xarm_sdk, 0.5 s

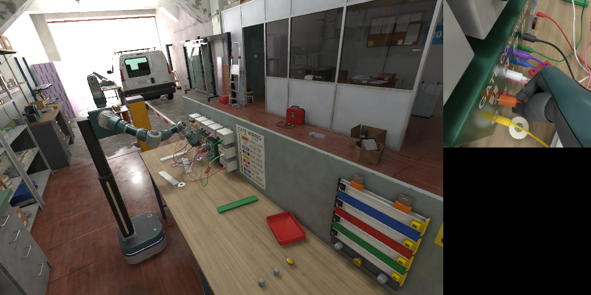R 663 -254 1011, 50 21 -84, 0 -97 -24, 0, tips 10 47 124, 16 54 126, 6 45 66, -10 41 57, -21 41 52. Base. Camera 81 -1814 1763, 40 80 -44, 86 -49 -11
arm.set_servo_cartesian([662.9, -253.9, 1011.0, -163.9, -28.7, -8.2])
arm.set_gripper_position(0)
arm.move_thumb(9.9, 46.7, 123.9)
arm.move_index(16.2, 53.8, 126.2)
arm.move_middle(6.0, 44.8, 65.9)
arm.move_ring(-9.5, 40.9, 57.0)
arm.move_little(-21.4, 40.6, 51.7)
base.move(0.0, 0.0, 0.0)

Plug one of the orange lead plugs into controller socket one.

arm.set_servo_cartesian([673.2, -247.0, 1016.0, -163.4, -29.2, -7.6])
arm.move_thumb(17.0, 63.9, 117.6)
arm.move_index(20.3, 31.9, 117.5)
arm.move_middle(6.0, 45.0, 62.5)
arm.move_ring(-10.0, 42.8, 55.6)
arm.move_little(-21.0, 40.5, 51.8)
base.move(-0.2, 0.0, 0.0)
